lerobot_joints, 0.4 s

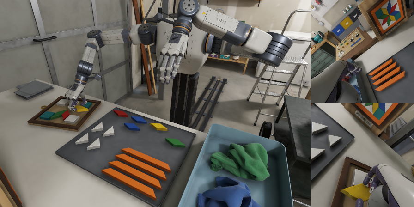R joints 56 76 -74 108 51 -47 46, 532 -385 57, -1 0 -100, 100 -1 -1, 21, tips 17 21 107, 17 70 108, 6 45 63, -10 42 56, -22 42 51. L joints 101 38 -73 112 72 -98 70, 525 113 359, 0 0 -100, -100 0 0, 96, tips 15 12 123, 21 -106 124, 4 -106 125, -13 -107 122, -28 -104 102. Torso joints 686. Base. Camera 1102 347 608, -77 -37 -52, -45 89 3
{"right_j1.pos": 56.1, "right_j2.pos": 75.8, "right_j3.pos": -74.5, "right_j4.pos": 107.9, "right_j5.pos": 50.5, "right_j6.pos": -47.2, "right_j7.pos": 46.2, "right_grip.pos": 22, "right_thumb_x.pos": 16.9, "right_thumb_y.pos": 21.5, "right_thumb_z.pos": 107.1, "right_index_x.pos": 16.8, "right_index_y.pos": 69.9, "right_index_z.pos": 108.1, "right_middle_x.pos": 6.3, "right_middle_y.pos": 45.2, "right_middle_z.pos": 63.1, "right_ring_x.pos": -10.4, "right_ring_y.pos": 42.1, "right_ring_z.pos": 56.4, "right_little_x.pos": -21.9, "right_little_y.pos": 41.8, "right_little_z.pos": 51.4, "left_j1.pos": 101.4, "left_j2.pos": 38.2, "left_j3.pos": -73.0, "left_j4.pos": 112.4, "left_j5.pos": 71.8, "left_j6.pos": -97.8, "left_j7.pos": 70.0, "left_grip.pos": 100, "left_thumb_x.pos": 15.1, "left_thumb_y.pos": 12.0, "left_thumb_z.pos": 123.1, "left_index_x.pos": 21.1, "left_index_y.pos": -105.7, "left_index_z.pos": 124.2, "left_middle_x.pos": 4.0, "left_middle_y.pos": -106.2, "left_middle_z.pos": 125.3, "left_ring_x.pos": -12.5, "left_ring_y.pos": -106.9, "left_ring_z.pos": 121.5, "left_little_x.pos": -28.1, "left_little_y.pos": -104.4, "left_little_z.pos": 102.2, "t1.pos": 686.4, "forward.pos": 0.0, "left.pos": 0.0, "turn_left.pos": 0.0}

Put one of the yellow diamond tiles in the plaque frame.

{"right_j1.pos": 57.0, "right_j2.pos": 76.6, "right_j3.pos": -73.7, "right_j4.pos": 86.9, "right_j5.pos": 85.1, "right_j6.pos": -36.5, "right_j7.pos": -2.4, "right_grip.pos": 6, "right_thumb_x.pos": 16.8, "right_thumb_y.pos": 32.5, "right_thumb_z.pos": 102.9, "right_index_x.pos": 18.8, "right_index_y.pos": 58.0, "right_index_z.pos": 103.1, "right_middle_x.pos": 6.3, "right_middle_y.pos": 45.1, "right_middle_z.pos": 62.4, "right_ring_x.pos": -10.2, "right_ring_y.pos": 43.6, "right_ring_z.pos": 55.6, "right_little_x.pos": -21.5, "right_little_y.pos": 41.8, "right_little_z.pos": 51.3, "left_j1.pos": 101.4, "left_j2.pos": 38.2, "left_j3.pos": -73.0, "left_j4.pos": 112.3, "left_j5.pos": 71.8, "left_j6.pos": -97.8, "left_j7.pos": 69.9, "left_grip.pos": 100, "left_thumb_x.pos": 15.1, "left_thumb_y.pos": 12.0, "left_thumb_z.pos": 123.1, "left_index_x.pos": 21.1, "left_index_y.pos": -105.7, "left_index_z.pos": 124.2, "left_middle_x.pos": 4.0, "left_middle_y.pos": -106.2, "left_middle_z.pos": 125.3, "left_ring_x.pos": -12.5, "left_ring_y.pos": -106.9, "left_ring_z.pos": 121.5, "left_little_x.pos": -28.1, "left_little_y.pos": -104.4, "left_little_z.pos": 102.2, "t1.pos": 686.4, "forward.pos": 0.1, "left.pos": 0.0, "turn_left.pos": 0.0}
